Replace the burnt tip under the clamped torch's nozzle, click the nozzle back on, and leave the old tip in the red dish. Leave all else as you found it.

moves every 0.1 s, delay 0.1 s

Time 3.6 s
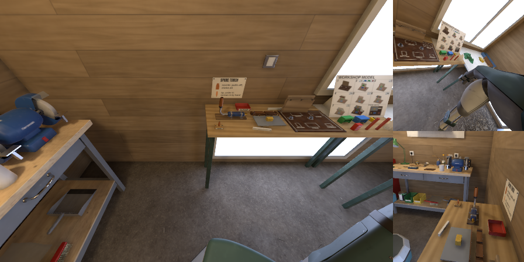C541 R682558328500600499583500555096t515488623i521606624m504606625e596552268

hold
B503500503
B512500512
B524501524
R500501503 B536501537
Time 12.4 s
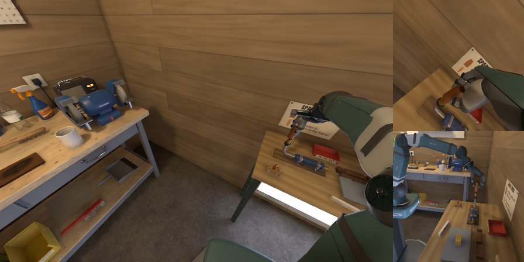C541 R615601367500600500546500589014t514533623i527566625m505559624e564538262

R500479500t506525490i495481493
R500485500t505529487i495479492m500490495
R500492500t504532485i496477491m500489495
Rt504533485i496476491
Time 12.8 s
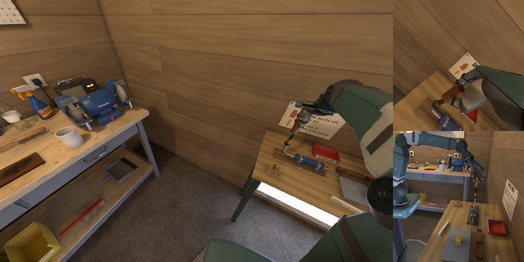C541 R615593367500600500546500589015t516533623i524566626m506559624e564538261

hold
hold
R501500490500501500500
R502501480500503500500
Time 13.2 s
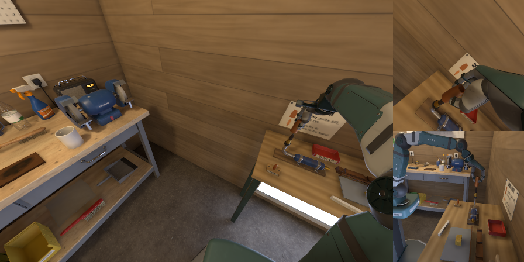C541 R615593366500600500546500589015t515533623i526566626m507559624e564538261

R503506468501504500500
R504515462500505500500
R503529464500505500500
R503541469499504500500t506533484
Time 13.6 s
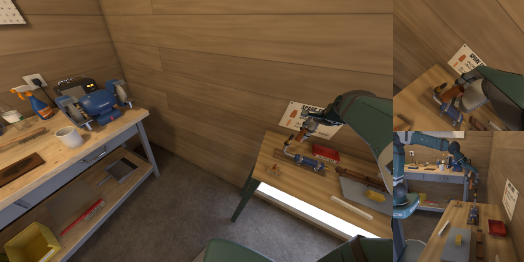C541 R616596355500600500551500586015t515533623i526566625m507559624e560536252

R503548473499503500500
R503550475499504500500
R503549478500504500500
R502549483t507532485i494476490
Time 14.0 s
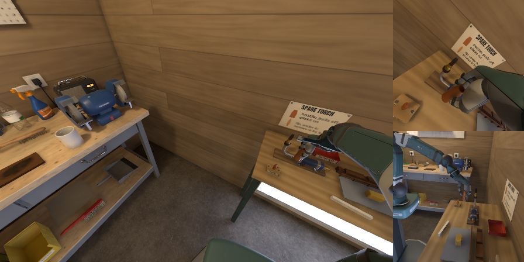C541 R617618343500600500556500583015t515533623i526566626m507559624e558535248

R502543489
R501535495500501500500
R501524498
R500514499
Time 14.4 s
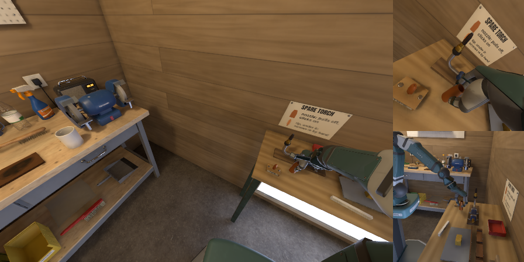C541 R618635339500600500558500582013t518533623i523567626m507556623e560536251

R500506500t504534483i497472489m499493497
hold
Rt504534484m499497499
Rt510529486i486473488m499495497
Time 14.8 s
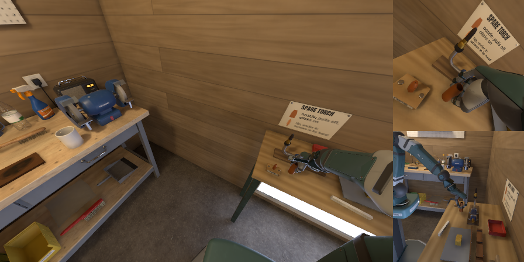C541 R618637339500600501558499581002t511540621i535564625m506549620e562536252

Rt509525488i487482494
Rt509512495i488486496m500502500
R500500499t508492502i492497499m501515504
Rt506477504i495505499m501520504
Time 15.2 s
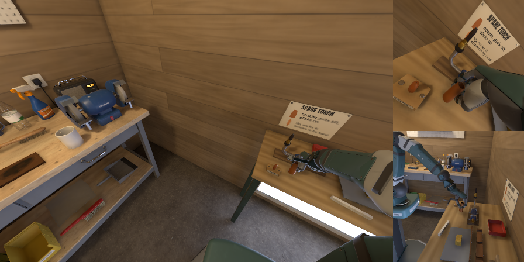C541 R618637339500600501558499581000t508544620i530568626m505550620e562536253

Rt507475504i497506499m501522505
Rt505479502i498507499m501517502
R501498500t502491501i498504500m501508501
R501489501t500499500
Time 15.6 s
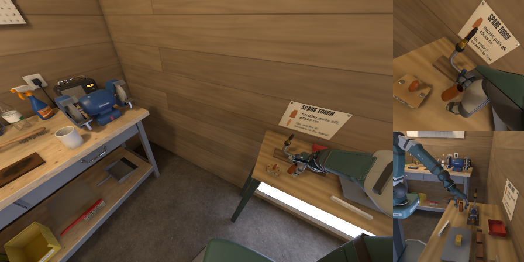C541 R618637339500600500558500581041t516518624i525574625m506574625e562536253

R500478501m500499500
R499465501500499500500
R499455502
R500447503t500501500
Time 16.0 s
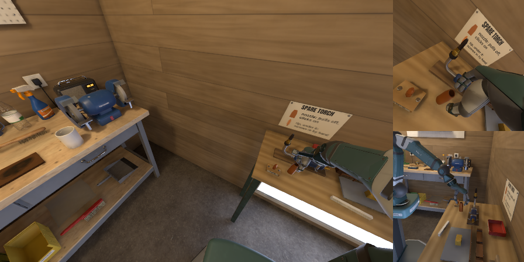C541 R618629339500600500558500582041t515518624i524575625m507574625e559536249

R500444505
R498446512500498500500
R497453523500496500500
R495471538500494500500
